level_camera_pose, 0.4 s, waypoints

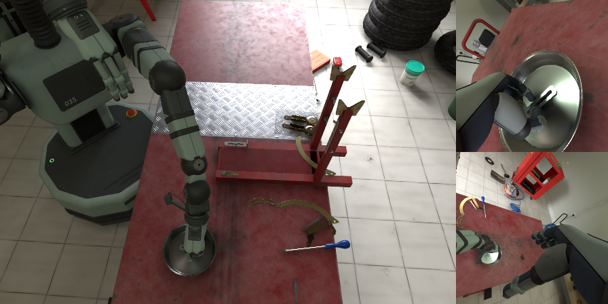R -209 410 446, 0 100 0, 67 0 -74, 81, tips 13 -10 103, 18 89 104, 3 90 105, -11 90 102. L -100 932 295, 1 100 1, 7 -1 100, 6, tips 14 -25 91, 15 -50 91, 5 -37 54, -8 -35 48. Camera 945, 0 83 56, 100 0 0
R448603362500600500567500426081t500500500i500500500m500500500r500500500 L475733324501600501507499600006t500500500i500500500m500500500r500500500

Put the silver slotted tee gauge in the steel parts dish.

L475735324501600501507499600000t500496498i500504498
